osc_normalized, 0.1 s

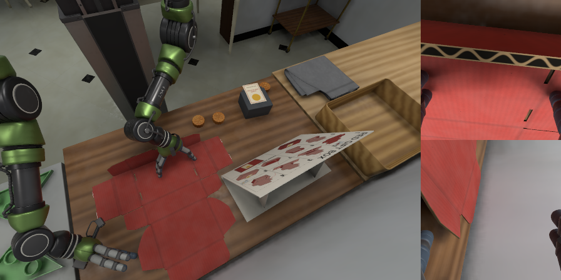R 634 -177 86, 59 79 -17, 10 14 98, 126, tips 0 -75 146, 12 74 147, -12 74 147. L 393 48 18, 31 -2 -95, -3 100 -3, 126, tips 0 76 145, 12 -76 146, -12 -74 147. Base. Camera 680 41 736, -41 22 -88, 41 91 3

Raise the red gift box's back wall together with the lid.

[-0.003, 0.063, 0.007, 0.000, 0.000, 0.000, -1.00, 0.000, 0.000, 0.000, 0.000, 0.000, 0.000, 0.000, 0.000, 0.000, 0.000, 0.000, 0.000, 0.000, 0.000, 0.000, -0.88, 0.000, 0.000, 0.000, 0.000, 0.000, 0.000, 0.000, 0.000, 0.000, 0.000, 0.000, 0.000]
